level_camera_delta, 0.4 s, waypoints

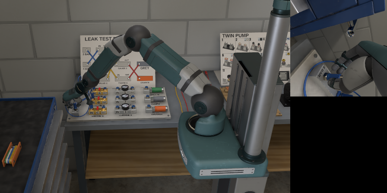R -342 928 1452, 3 88 48, -100 3 2, 17, tips 15 30 124, 23 62 126, 7 63 125. Base. Camera 1797, 0 52 86, 100 0 0

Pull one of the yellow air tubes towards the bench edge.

R502476489500499500509t500496501i500505500m500504500
